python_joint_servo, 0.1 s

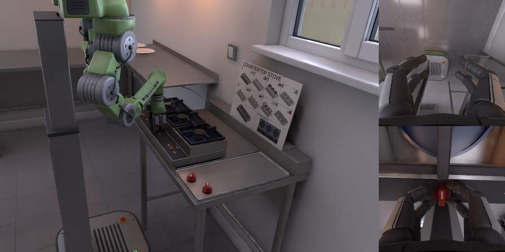R joints -42 -40 69 78 128 137 -103, 309 10 61, 0 0 -100, 6 -100 0, 13, tips 20 -13 145, 18 16 146, -18 14 145, -18 -14 145. L joints 88 -56 80 90 117 152 -148, 90 454 121, 0 0 -100, 100 6 0, 60, tips 18 38 147, 18 -38 146, -18 -38 146, -18 38 146. Torso joints 747. Base. Camera -160 -1266 728, 41 81 -43, 90 -43 5
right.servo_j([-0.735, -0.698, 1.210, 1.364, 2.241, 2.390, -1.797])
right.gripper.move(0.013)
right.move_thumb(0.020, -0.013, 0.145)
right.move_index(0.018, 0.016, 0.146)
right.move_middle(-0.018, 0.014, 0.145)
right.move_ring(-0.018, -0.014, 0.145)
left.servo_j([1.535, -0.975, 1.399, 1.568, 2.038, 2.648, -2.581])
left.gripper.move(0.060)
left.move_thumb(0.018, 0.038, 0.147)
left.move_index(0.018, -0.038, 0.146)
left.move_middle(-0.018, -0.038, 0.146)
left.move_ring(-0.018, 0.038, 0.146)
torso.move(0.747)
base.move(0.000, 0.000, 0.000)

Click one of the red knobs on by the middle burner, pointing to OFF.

right.servo_j([-0.736, -0.702, 1.217, 1.365, 2.236, 2.397, -1.800])
right.gripper.move(0.015)
right.move_thumb(0.020, -0.015, 0.145)
right.move_index(0.018, 0.017, 0.145)
right.move_middle(-0.018, 0.016, 0.145)
right.move_ring(-0.018, -0.016, 0.145)
left.move_index(0.018, -0.039, 0.147)
left.move_middle(-0.018, -0.039, 0.147)
left.move_ring(-0.018, 0.039, 0.147)
